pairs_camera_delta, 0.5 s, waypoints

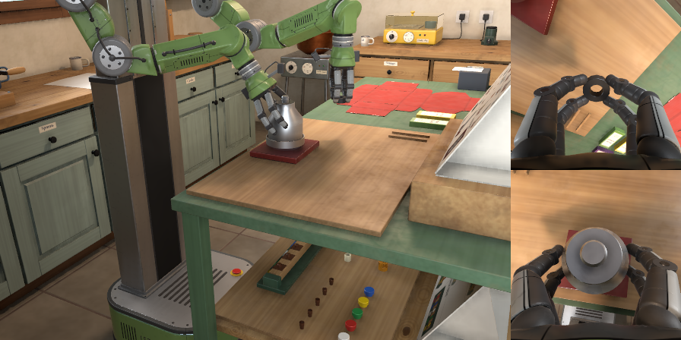R 77 -133 1331, 56 82 13, -33 37 -87, 90, tips 19 -54 147, 18 52 147, -18 51 147, -18 -54 147. L 254 -218 1457, 3 93 38, -2 -38 93, 25, tips 19 21 146, 18 -20 146, -18 -18 146, -18 19 145. Base. Camera 481, -3 -93 -38

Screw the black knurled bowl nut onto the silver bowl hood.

R: position x=-5 y=-36 z=-11 grip=+20 thumb thumb_x=+0 thumb_y=-9 thumb_z=-1 index index_x=+0 index_y=+11 index_z=+0 middle middle_x=+0 middle_y=+12 middle_z=+0 ring ring_x=+0 ring_y=-10 ring_z=+0 | L: position x=+0 y=+0 z=+0 grip=-15 thumb thumb_x=+0 thumb_y=-3 thumb_z=-1 index index_x=-1 index_y=+6 index_z=-2 middle middle_x=-1 middle_y=+2 middle_z=+0 ring ring_x=-1 ring_y=-4 ring_z=-2 | base forward=+0 left=+0 turn_left=+0.0
